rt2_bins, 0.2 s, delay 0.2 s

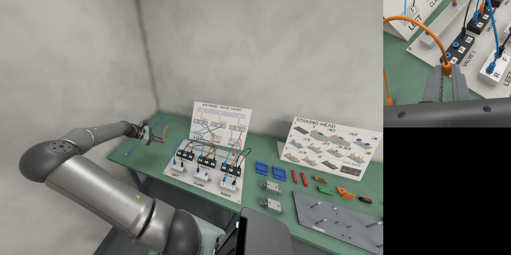R 360 -372 172, -62 -50 -61, -62 78 0, 11. Base. Head -67 39. Camera -34 72 730, 31 -71 -63, -92 -40 0

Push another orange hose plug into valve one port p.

0 98 111 111 128 129 107 255 128 128 128 128 128
